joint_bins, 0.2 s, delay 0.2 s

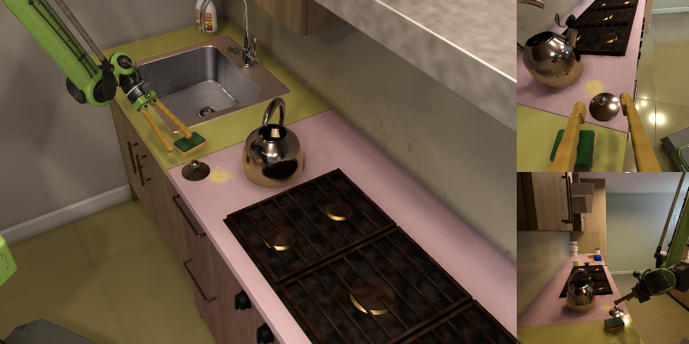R joints 10 46 156 -50 90 -88, 647 -301 98, -15 -75 -64, -98 19 0, 60. Torso joints 334. Camera -350 -1025 1069, 67 32 -67, 42 -91 -1

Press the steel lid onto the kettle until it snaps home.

133 139 135 128 124 125 106 128
